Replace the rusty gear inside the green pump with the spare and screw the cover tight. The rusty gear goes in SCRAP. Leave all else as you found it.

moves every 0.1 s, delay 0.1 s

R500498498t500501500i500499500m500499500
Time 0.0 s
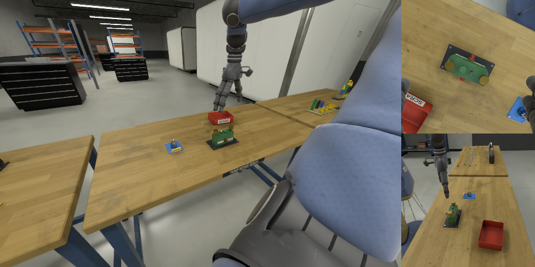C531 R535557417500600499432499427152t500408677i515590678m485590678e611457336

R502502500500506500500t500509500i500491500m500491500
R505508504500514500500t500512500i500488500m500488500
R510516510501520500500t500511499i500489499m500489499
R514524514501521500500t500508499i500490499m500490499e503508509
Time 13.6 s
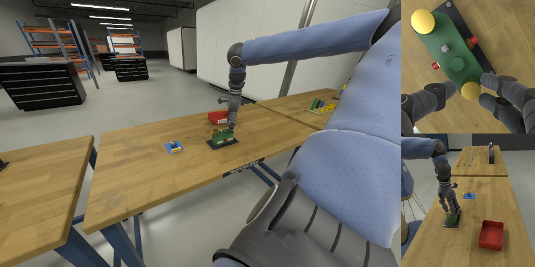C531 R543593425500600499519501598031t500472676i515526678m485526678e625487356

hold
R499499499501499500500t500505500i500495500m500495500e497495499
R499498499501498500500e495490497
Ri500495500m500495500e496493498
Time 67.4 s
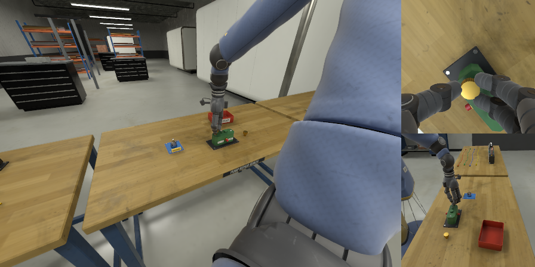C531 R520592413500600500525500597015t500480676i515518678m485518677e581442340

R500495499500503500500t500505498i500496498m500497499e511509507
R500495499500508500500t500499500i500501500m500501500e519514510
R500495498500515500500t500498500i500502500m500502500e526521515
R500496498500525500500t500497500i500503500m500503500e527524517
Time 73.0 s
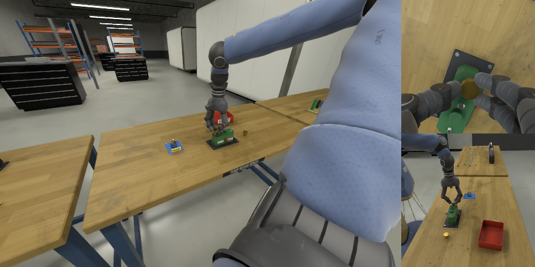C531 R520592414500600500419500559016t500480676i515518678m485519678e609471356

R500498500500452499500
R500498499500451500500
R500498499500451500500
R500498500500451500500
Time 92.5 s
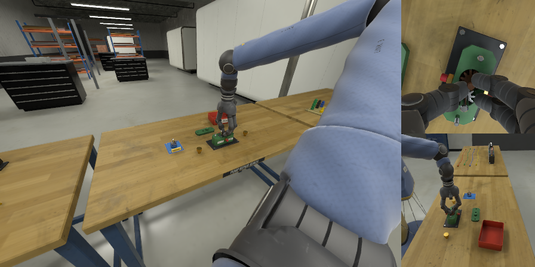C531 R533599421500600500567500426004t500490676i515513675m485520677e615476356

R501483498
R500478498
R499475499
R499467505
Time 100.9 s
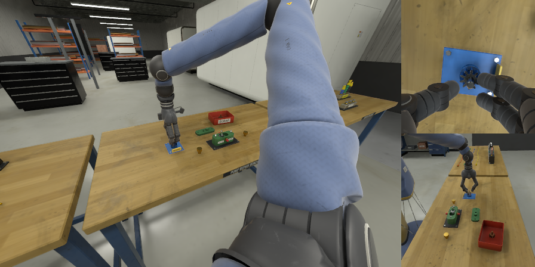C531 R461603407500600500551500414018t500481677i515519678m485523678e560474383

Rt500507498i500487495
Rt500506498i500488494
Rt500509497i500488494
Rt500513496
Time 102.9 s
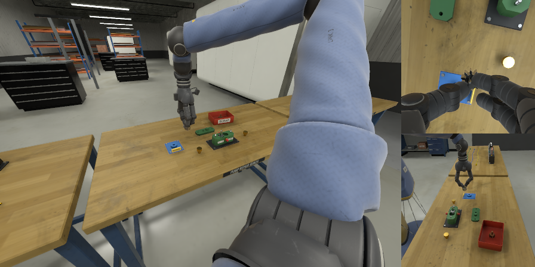C531 R486581412499600500558501419005t500491676i515514675m485523678e590472370

R555498508501497498500
R553498508501497499500e537510484
R552499508500497499500e526492474
R552501508500497498500e518481468
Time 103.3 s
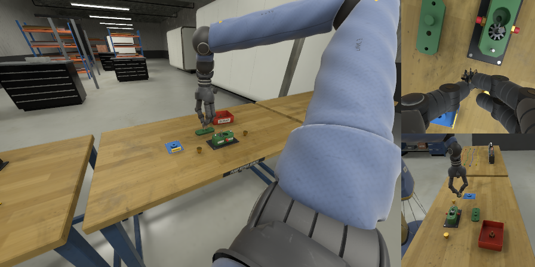C531 R509581416498600500562501421005t500491676i515514675m485523678e606474362

R552503508501497498500e513477466
R545512507501497499500e513489477
R535521505501497499500e514505492
R519523503
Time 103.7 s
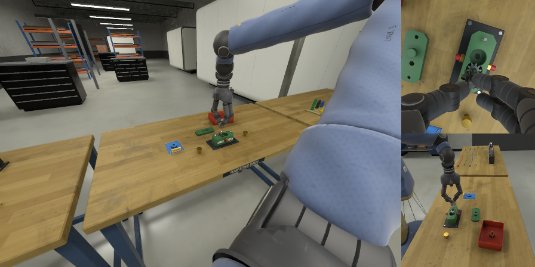C531 R529585421499600500565501424005t500491676i515514675m485523678e613470352

R506518500500499499500
R500508499
hold
hold
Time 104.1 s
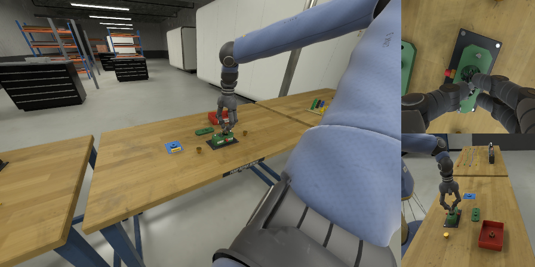C531 R532592421500600500566500425005t500491676i515514675m485523678e614472353

R500498498
hold
R500499499502504500500
R499500498504507500500
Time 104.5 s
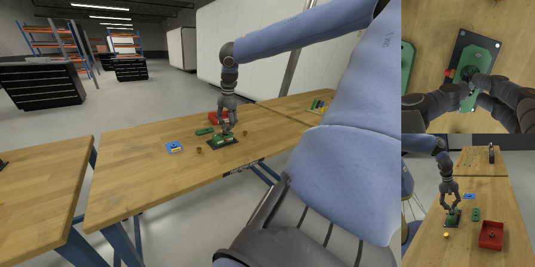C531 R532592421500600500566500425005t500491676i515514675m485523678e614473353

R499501498503505500500
R500502498
R500503499
R500503499
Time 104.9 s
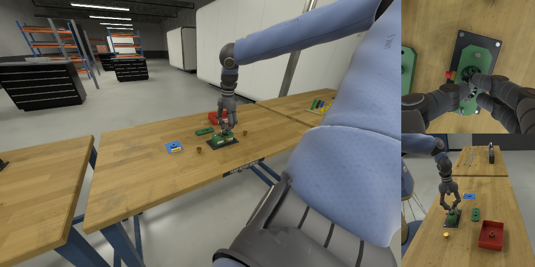C531 R532594421500600503561503421005t500491676i515514675m485523678e615474354

R500503498
R500503498
R500503498
R500503499
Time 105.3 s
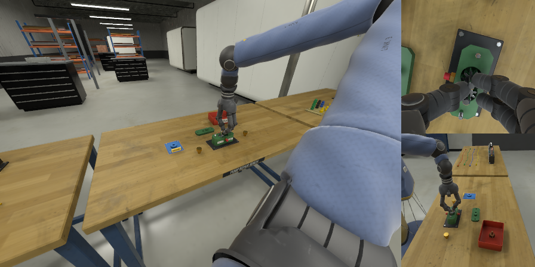C531 R532596421500600503561503421005t500491676i515514675m485523678e616475354

R500503499
R500503499
R500503498
R500503498
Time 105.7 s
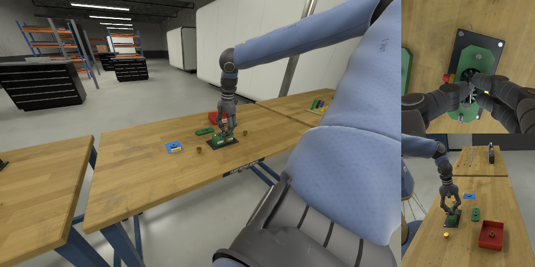C531 R532598421500600503561503421005t500491676i515514675m485523678e616476355

R500503498
R500503499
hold
R500498498
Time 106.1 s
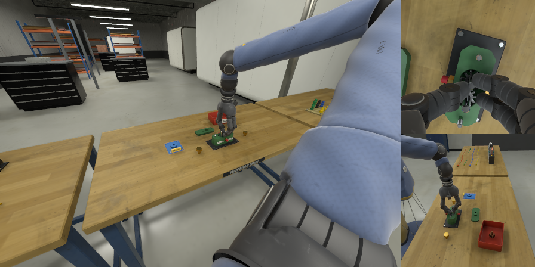C531 R532600421500600503561503421004t500492676i515514675m485523678e616477356

hold
hold
hold
hold
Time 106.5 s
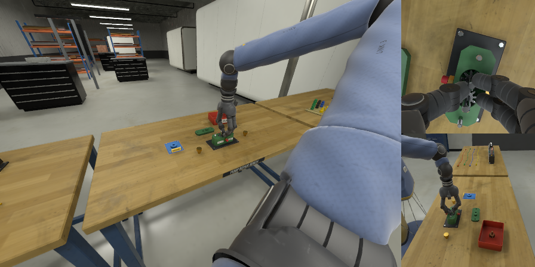C531 R532599421500600503561503421004t500492676i515514675m485523678e616477356

hold
Rt500499500i500492497
Rt500499500i500499500
Rt500499500i500501500m500502500
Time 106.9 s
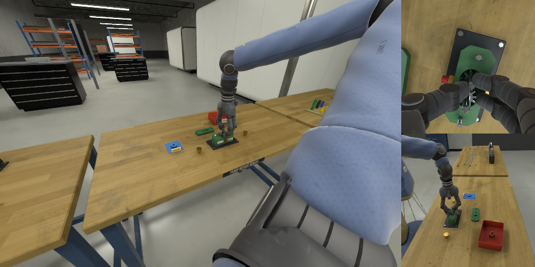C531 R532599421500600503561503421006t500490676i515514675m485523678e616477356

Rt500499499i500503500m500503500
Rt500498499i500504500m500505500
Rt500490500i500509501m500507500
Rt500478501i500520502m500514500
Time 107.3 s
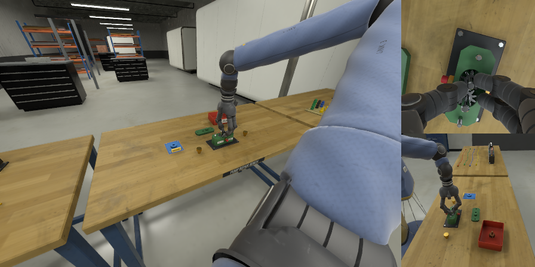C531 R532599421500600503561503421012t500487676i515518675m485526678e616477356

Rt500472501i500526502m500521500
Rt500478500m500517500
Ri500509501m500508500
Ri500501501m500499500
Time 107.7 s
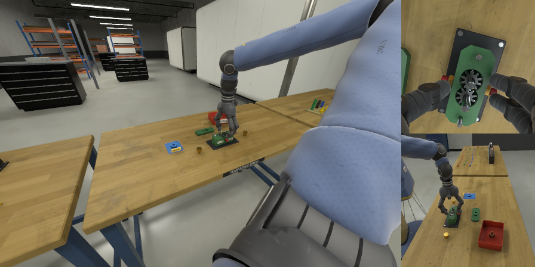C531 R532599421500600503561503421063t500459677i515543678m485546678e616477356

Rm500496500
Ri500499500
R500497499
R500495498
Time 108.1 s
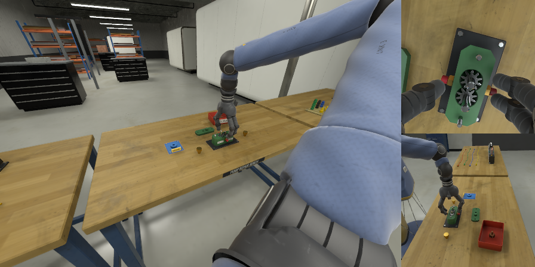C531 R532599421500600503561503421063t500457676i515542678m485543678e616477356

R500492498
R499486500500501500500
R496477503500502500500
R489474510500503500500
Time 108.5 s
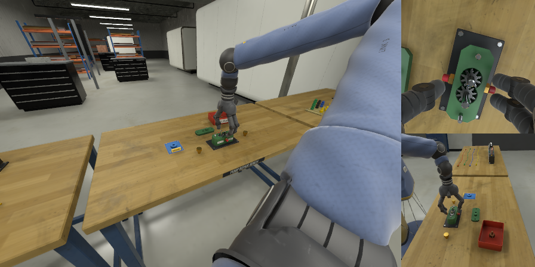C531 R532595421500600503561502421063t500457676i515542678m485543678e615474354

R478478521499504500500
R470486530499505500500
R467493535499505500500
R467499535500505501500
